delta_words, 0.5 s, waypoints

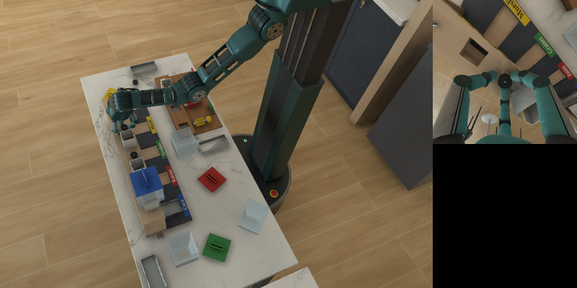R -297 1191 856, 0 100 1, 58 0 -82, 29, tips 0 -24 152, 18 10 153, -20 12 152. Base. Camera 1347, 5 83 55, 100 -6 0

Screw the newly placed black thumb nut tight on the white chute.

R left 1 close 29t500517494i484491490m520488490 B500500500
